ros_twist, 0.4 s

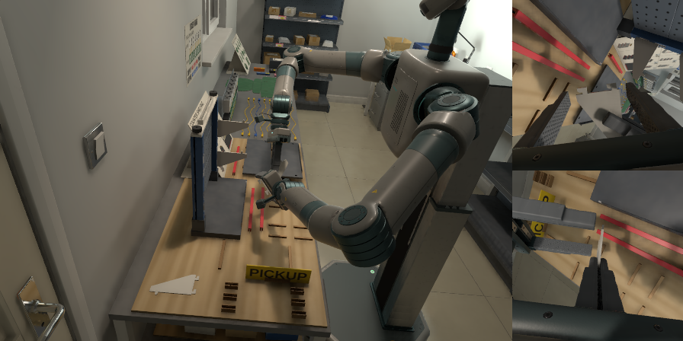R 496 -6 190, 1 52 -85, 27 -82 -50, 2. L 522 47 166, 27 -82 -50, 61 -26 75, 90. Base. Camera 550 1064 861, 1 -85 -53, -100 -6 7

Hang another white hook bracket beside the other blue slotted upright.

right_twist: {linear: {x: -0.001, y: 0.001, z: 0.000}, angular: {x: 0.00, y: 0.00, z: 0.00}}
right_gripper: {position: 0.000}
left_twist: {linear: {x: -0.015, y: 0.045, z: 0.028}, angular: {x: 0.00, y: 0.00, z: 0.00}}
left_gripper: {position: 0.090}
cmd_vel: {linear: {x: 0.000, y: 0.000}, angular: {z: 0.000}}
